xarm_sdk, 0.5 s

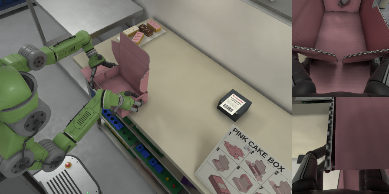R 549 -147 930, 72 -1 -69, 2 100 0, 20, tips 19 -13 144, 18 24 145, -18 15 144, -18 -12 144. L 534 95 900, 0 -77 -64, -100 1 -1, 126, tips 19 97 131, 18 -101 130, -18 -86 140, -18 87 140. Base. Camera 64 -734 1958, 41 45 -79, 75 -66 2
right.set_servo_cartesian([548.5, -147.4, 930.2, 179.7, 46.0, 178.8])
right.set_gripper_position(138)
right.move_thumb(18.6, -12.7, 143.7)
right.move_index(18.4, 23.8, 144.8)
right.move_middle(-18.4, 14.6, 144.2)
right.move_ring(-18.4, -12.4, 143.6)
left.set_servo_cartesian([534.4, 95.4, 899.8, -179.0, -50.2, -91.3])
left.set_gripper_position(850)
left.move_thumb(18.9, 96.5, 130.6)
left.move_index(18.4, -100.8, 129.6)
left.move_middle(-18.4, -86.0, 140.1)
left.move_ring(-18.4, 86.8, 140.0)
base.move(0.0, 0.0, 0.0)

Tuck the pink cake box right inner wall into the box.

right.set_servo_cartesian([550.0, -148.0, 929.3, 179.9, 45.9, 179.0])
right.set_gripper_position(154)
right.move_thumb(18.6, -14.3, 144.5)
right.move_index(18.4, 25.5, 145.2)
right.move_middle(-18.4, 13.0, 144.5)
right.move_ring(-18.4, -10.8, 143.7)
left.set_servo_cartesian([535.0, 97.3, 910.6, -180.6, -50.0, -90.3])
left.move_thumb(19.0, 99.6, 127.6)
left.move_index(18.4, -101.8, 128.5)
left.move_middle(-18.4, -88.4, 137.8)
left.move_ring(-18.4, 89.8, 138.1)
base.move(0.1, 0.1, 0.0)
